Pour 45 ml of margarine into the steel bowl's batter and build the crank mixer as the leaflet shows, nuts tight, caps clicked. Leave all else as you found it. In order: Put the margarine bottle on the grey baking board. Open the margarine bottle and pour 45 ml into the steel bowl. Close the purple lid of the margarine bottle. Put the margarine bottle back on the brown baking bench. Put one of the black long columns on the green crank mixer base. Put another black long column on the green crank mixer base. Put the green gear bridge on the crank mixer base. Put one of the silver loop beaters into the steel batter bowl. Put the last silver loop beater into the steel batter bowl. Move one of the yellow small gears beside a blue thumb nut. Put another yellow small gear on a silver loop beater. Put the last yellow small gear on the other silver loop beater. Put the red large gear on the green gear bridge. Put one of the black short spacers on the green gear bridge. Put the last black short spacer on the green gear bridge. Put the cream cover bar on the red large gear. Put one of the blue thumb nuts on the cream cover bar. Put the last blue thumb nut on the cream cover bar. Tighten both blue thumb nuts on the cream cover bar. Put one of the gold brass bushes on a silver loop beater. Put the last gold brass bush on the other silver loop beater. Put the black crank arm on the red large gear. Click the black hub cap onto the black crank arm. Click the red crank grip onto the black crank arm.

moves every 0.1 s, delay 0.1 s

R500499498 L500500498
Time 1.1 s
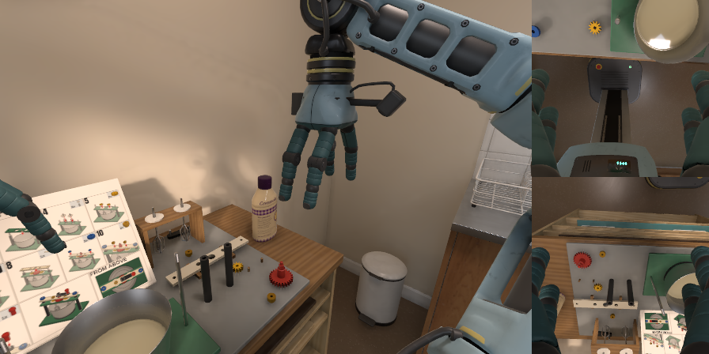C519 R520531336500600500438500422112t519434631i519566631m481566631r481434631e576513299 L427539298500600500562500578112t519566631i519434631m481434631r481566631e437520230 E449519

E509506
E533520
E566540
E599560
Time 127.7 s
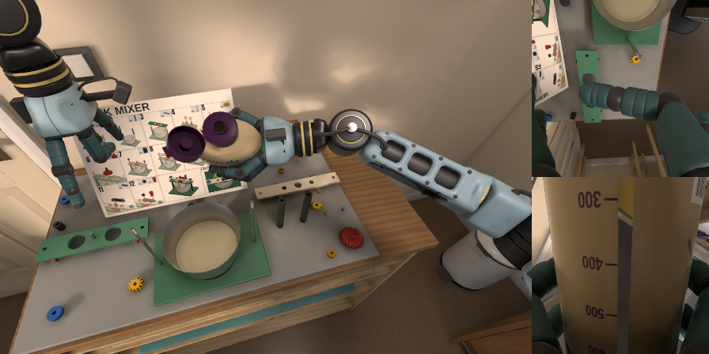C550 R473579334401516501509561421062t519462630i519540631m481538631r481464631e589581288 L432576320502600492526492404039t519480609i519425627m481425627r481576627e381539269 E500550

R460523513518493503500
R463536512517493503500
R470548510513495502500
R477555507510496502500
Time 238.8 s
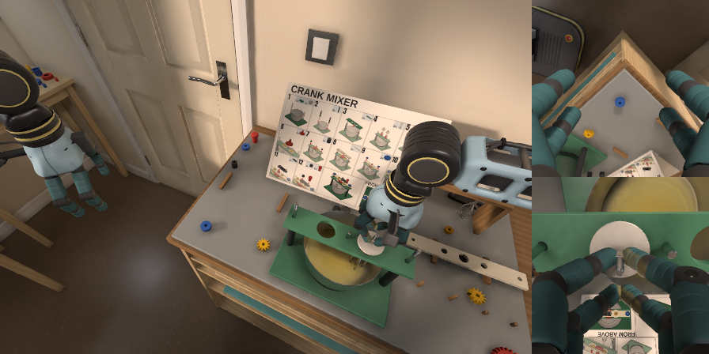C550 R556615314500600500410500543002t518491630i519509630m481506630r481495630e620553272 L419595326500600500467500594073t519545631i519455631m481455631r481544631e377548262 E500550

hold
hold
hold
hold
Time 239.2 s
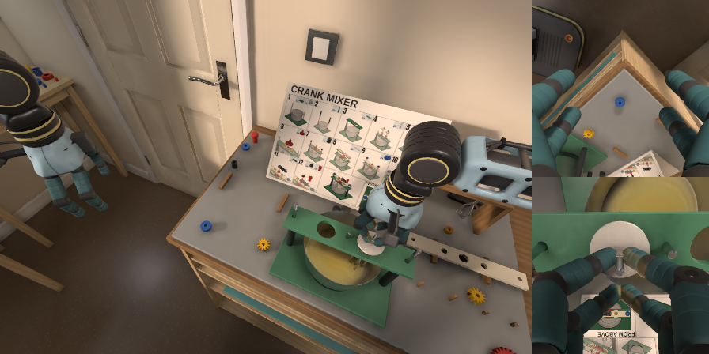C550 R556615314500600500410500543002t518491630i519509630m481506630r481495630e620553272 L419595326500600500467500594073t519545631i519455631m481455631r481544631e377548262 E500550

hold
hold
hold
hold
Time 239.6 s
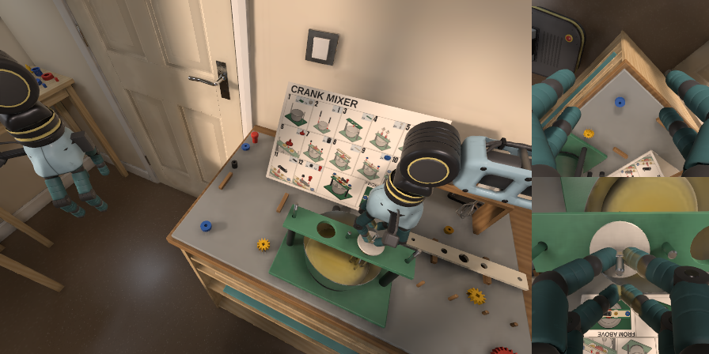C550 R556615314500600500410500543002t518491630i519509630m481506630r481495630e620553272 L419595326500600500467500594073t519545631i519455631m481455631r481544631e377548262 E500550

hold
hold
hold
hold
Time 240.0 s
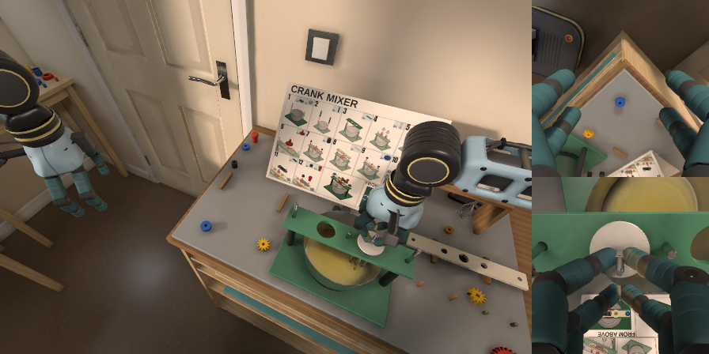C550 R556615314500600500410500543002t518491630i519509630m481506630r481495630e620553272 L419595326500600500467500594073t519545631i519455631m481455631r481544631e377548262 E500550

hold
hold
hold
hold
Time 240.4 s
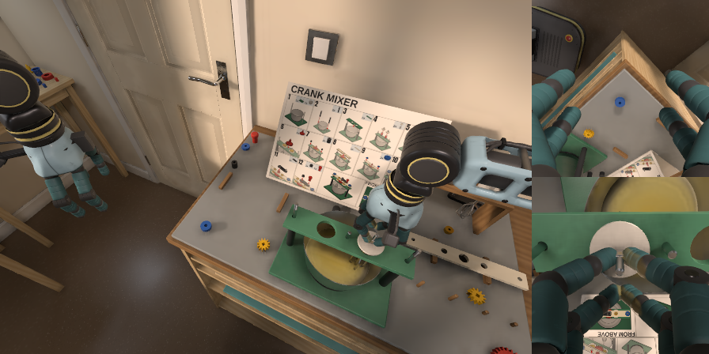C550 R556615314500600500410500543002t518491630i519509630m481506630r481495630e620553272 L419595326500600500467500594073t519545631i519455631m481455631r481544631e377548262 E500550

R500501500
R501503500
R501504500e499498502
R501505500
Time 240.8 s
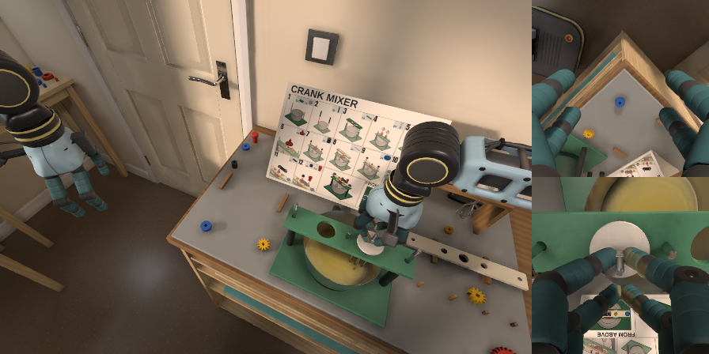C550 R556616314501600500410500543002t518491630i519509630m481506630r481495630e620553272 L419595326500600500467500594073t519545631i519455631m481455631r481544631e377548262 E500550

R500505500
R500506499
R501505499
R501499499
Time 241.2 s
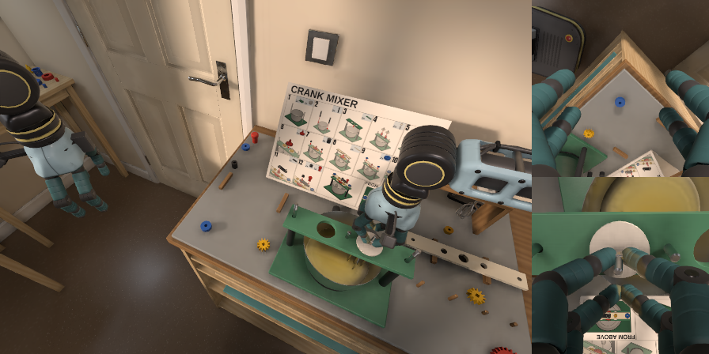C550 R556617314500600500410500543002t518490630i519508629m481506630r481495630e620553273 L419595326500600500467500594073t519545631i519455631m481455631r481544631e377548262 E500550

hold
hold
hold
hold
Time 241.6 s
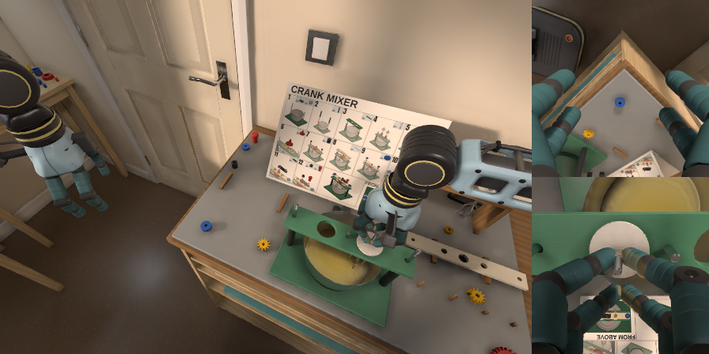C550 R556617314500600500410500543002t518490630i519508630m481506630r481495630e620553273 L419595326500600500467500594073t519545631i519455631m481455631r481544631e377548262 E500550

hold
hold
hold
hold
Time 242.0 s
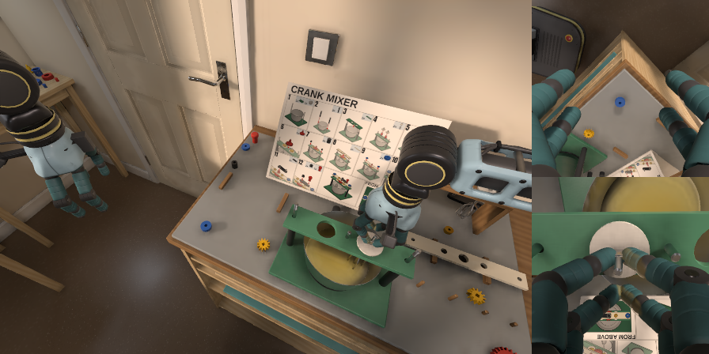C550 R556617314500600500410500543002t518490630i519508630m481506630r481495630e620553273 L419595326500600500467500594073t519545631i519455631m481455631r481544631e377548262 E500550

hold
hold
hold
hold
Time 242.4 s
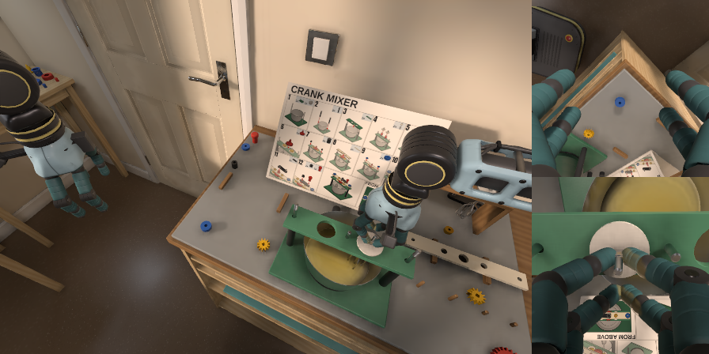C550 R556617314501600500410500543002t518490630i519508630m481506630r481495630e620553272 L419595326500600500467500594073t519545631i519455631m481455631r481544631e377548262 E500550

hold
hold
hold
hold
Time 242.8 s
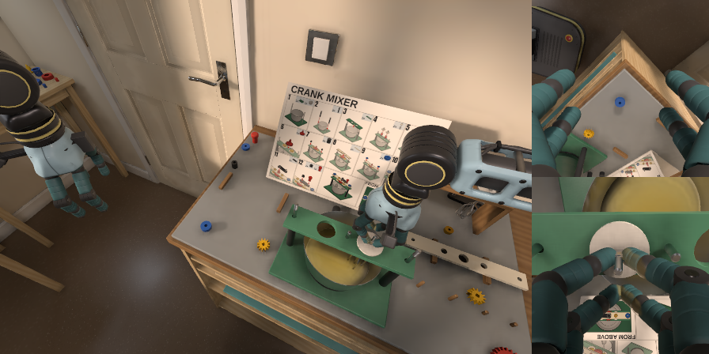C550 R556617314500600500410500543002t518490630i519508630m481506630r481495630e620553272 L419595326500600500467500594073t519545631i519455631m481455631r481544631e377548262 E500550

hold
hold
hold
R500498499
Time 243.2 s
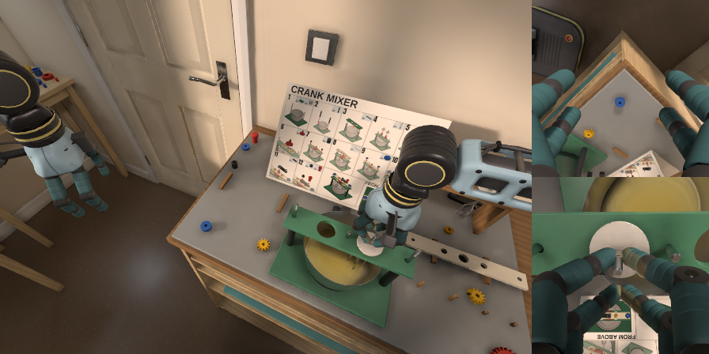C550 R556617314500600500410500543002t518490630i519508630m481506630r481495630e620553272 L419595326500600500467500594073t519545631i519455631m481455631r481544631e377548262 E500550

R500496499
R500496499
hold
hold
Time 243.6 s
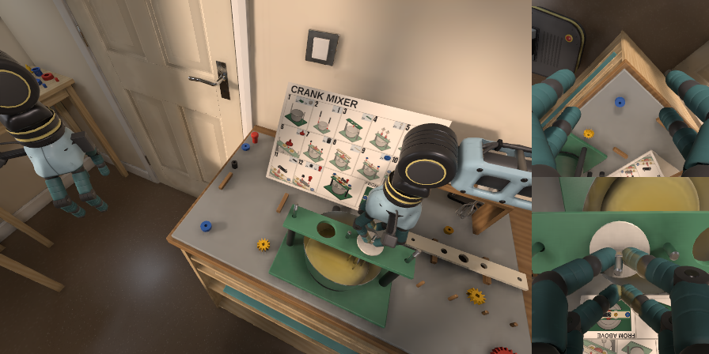C550 R556616314501600500410500543002t518490630i519508630m481506630r481495630e620553272 L419595326500600500467500594073t519545631i519455631m481455631r481544631e377548262 E500550

hold
hold
hold
hold
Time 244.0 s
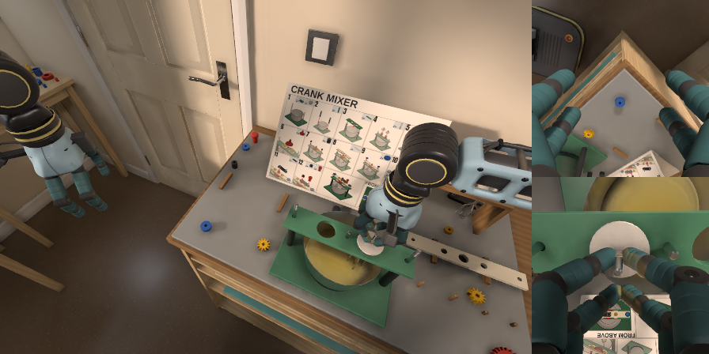C550 R556616314500600500410500543002t518490630i519508630m481506630r481495630e620553272 L419595326500600500467500594073t519545631i519455631m481455631r481544631e377548262 E500550

hold
hold
hold
hold
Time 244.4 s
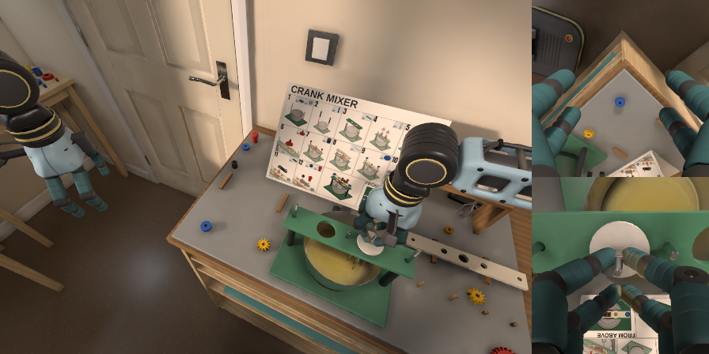C550 R556616314500600500410500543002t518490630i519508630m481506630r481495630e620553272 L419595326500600500467500594073t519545631i519455631m481455631r481544631e377548262 E500550

hold
hold
hold
hold
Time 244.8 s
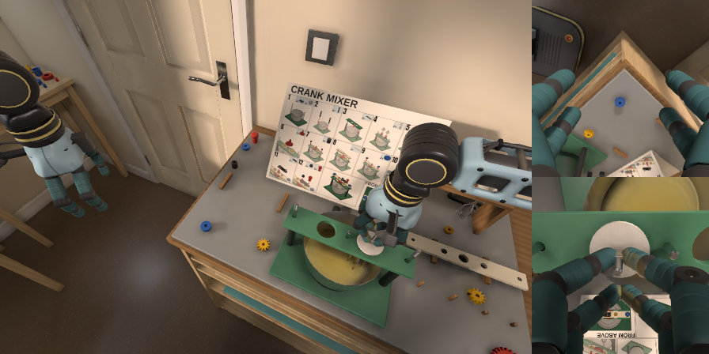C550 R556616314500600500410500543002t518490630i519508630m481506630r481495630e620553272 L419595326500600500467500594073t519545631i519455631m481455631r481544631e377548262 E500550

hold
hold
hold
hold
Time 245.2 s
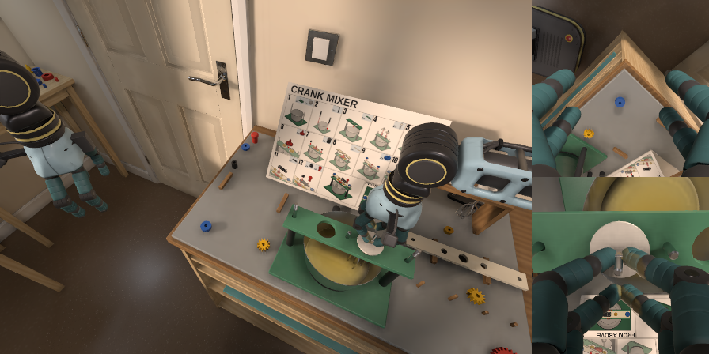C550 R556616314500600500410500543002t518490630i519508630m481506630r481495630e620553272 L419595326500600500467500594073t519545631i519455631m481455631r481544631e377548262 E500550

hold
hold
hold
hold
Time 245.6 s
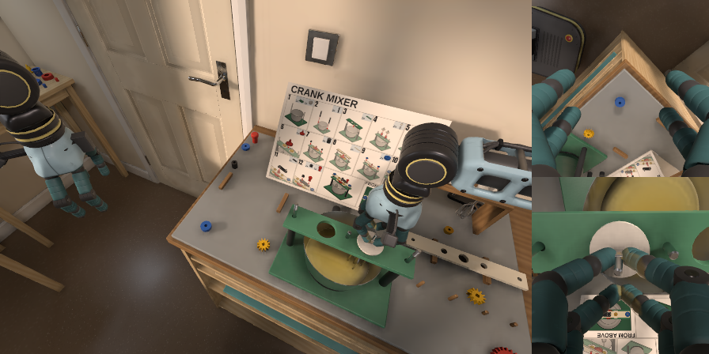C550 R556616314500600500410500543002t518490630i519508630m481506630r481495630e620553272 L419595326500600500467500594073t519545631i519455631m481455631r481544631e377548262 E500550

hold
hold
hold
hold
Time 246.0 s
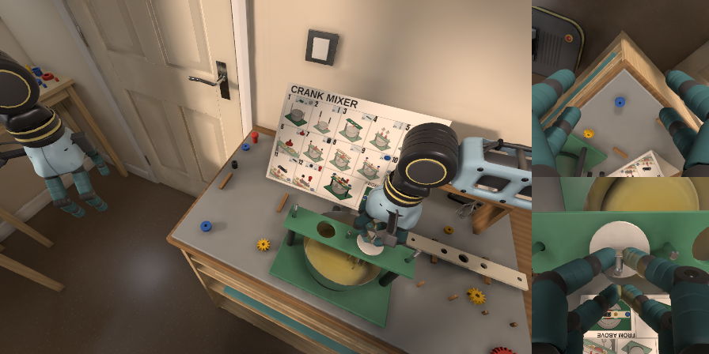C550 R556616314500600500410500543002t518490630i519508630m481506630r481495630e620553272 L419595326500600500467500594073t519545631i519455631m481455631r481544631e377548262 E500550

hold
hold
hold
hold
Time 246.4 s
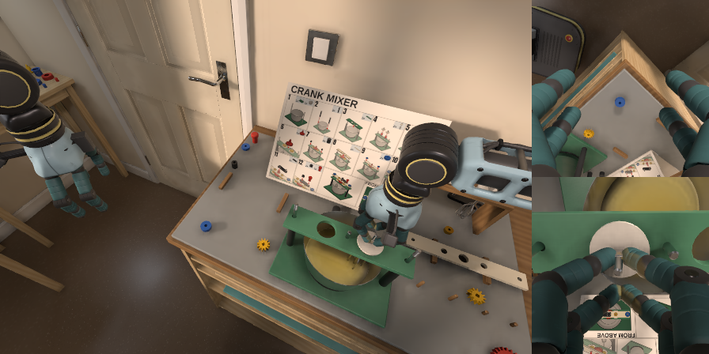C550 R556616314500600500410500543002t518490630i519508630m481506630r481495630e620553272 L419595326500600500467500594073t519545631i519455631m481455631r481544631e377548262 E500550

hold
hold
hold
hold
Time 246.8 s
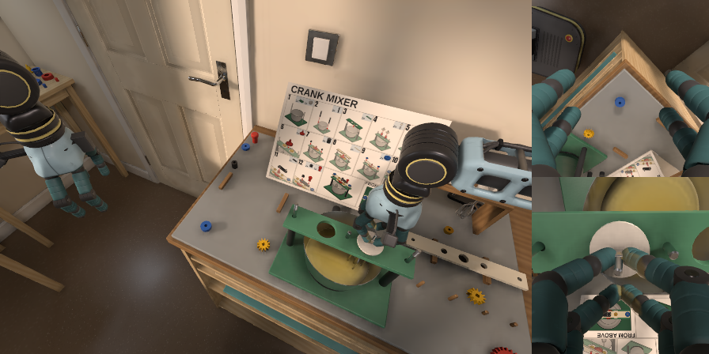C550 R556616314500600500410500543002t518490630i519508630m481506630r481495630e620553272 L419595326500600500467500594073t519545631i519455631m481455631r481544631e377548262 E500550

hold
hold
R501502499
R501504498
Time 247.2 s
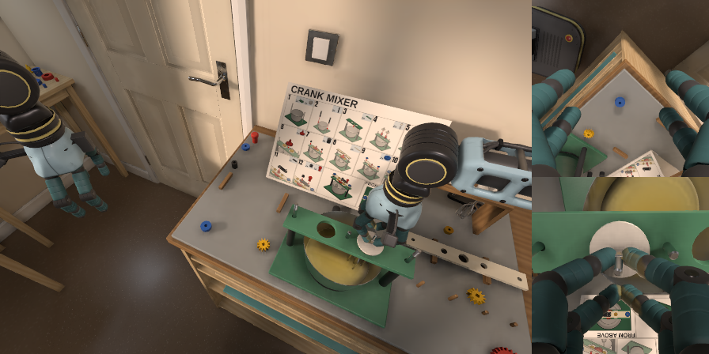C550 R556616314500600500410500543002t518490630i519508630m481506630r481495630e620553272 L419595326500600500467500594073t519545631i519455631m481455631r481544631e377548262 E500550

R501505498
R500505498
R500504499
R500500499
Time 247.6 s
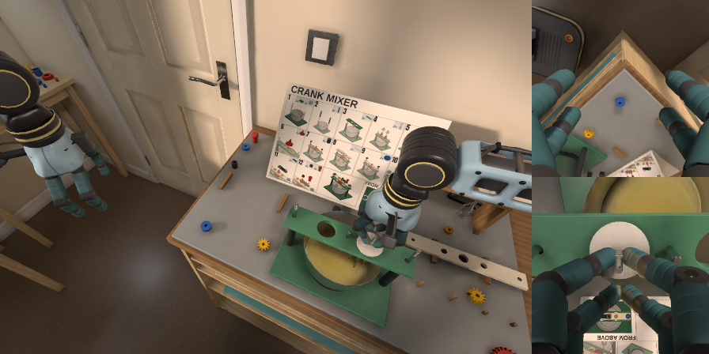C550 R556618314500600500410500543002t518490630i519508630m481506630r481495630e620553272 L419595326500600500467500594073t519545631i519455631m481455631r481544631e377548262 E500550

R501499500
hold
hold
hold
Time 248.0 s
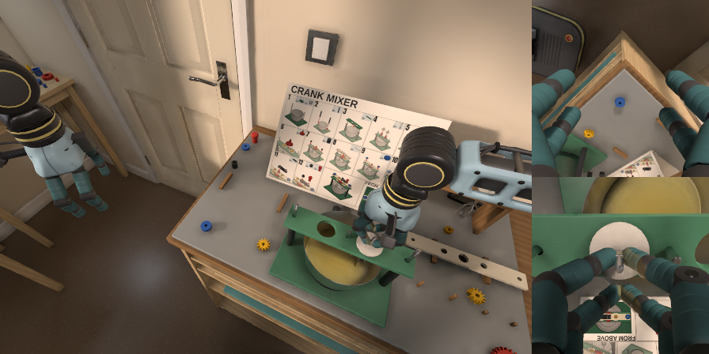C550 R556617314500600500410500543002t518490630i519508630m481506630r481495630e620553273 L419595326500600500467500594073t519545631i519455631m481455631r481544631e377548262 E500550

hold
hold
hold
hold
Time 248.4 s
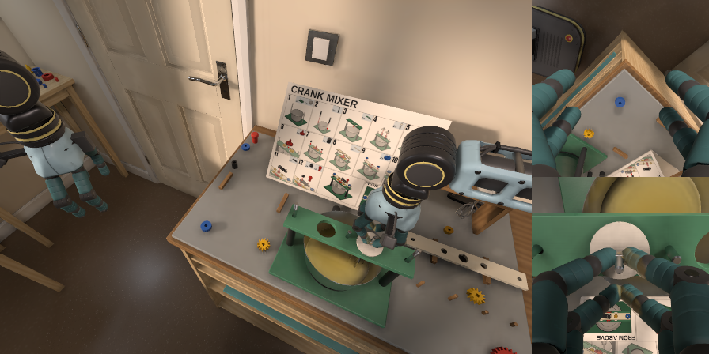C550 R556617314500600500410500543002t518490630i519508630m481506630r481495630e620553273 L419595326500600500467500594073t519545631i519455631m481455631r481544631e377548262 E500550

hold
hold
R501498500
R501497500
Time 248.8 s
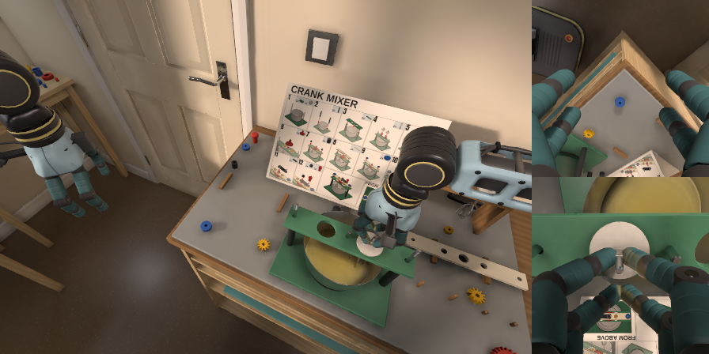C550 R556617314501600500410500543002t518490630i519508630m481506630r481495630e620553273 L419595326500600500467500594073t519545631i519455631m481455631r481544631e377548262 E500550

R501499500
R500502500
R500504499
R501505499
